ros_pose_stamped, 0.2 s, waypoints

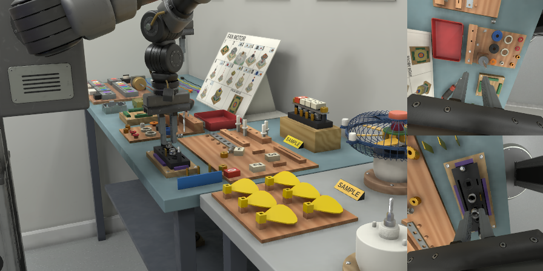R 333 2 915, 0 0 -100, -100 -7 0, 16. L 450 346 1074, 0 0 -100, -100 1 0, 27. Base. Camera 69 -1175 1274, 28 92 -28, 95 -30 -3
right_pose: {position: {x: 0.3329, y: 0.0023, z: 0.9150}, orientation: {x: -0.730, y: 0.683, z: 0.001, w: 0.001}}
right_gripper: {position: 0.0157}
left_pose: {position: {x: 0.4502, y: 0.3457, z: 1.0738}, orientation: {x: 0.705, y: -0.709, z: 0.001, w: 0.002}}
left_gripper: {position: 0.0267}
base: {forward: 0.0000, left: 0.0000, turn_left: 0.000}

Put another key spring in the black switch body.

right_pose: {position: {x: 0.3328, y: 0.0017, z: 0.9122}, orientation: {x: -0.730, y: 0.683, z: 0.001, w: 0.001}}
right_gripper: {position: 0.0000}
left_pose: {position: {x: 0.4505, y: 0.3501, z: 1.0736}, orientation: {x: 0.705, y: -0.709, z: 0.001, w: 0.001}}
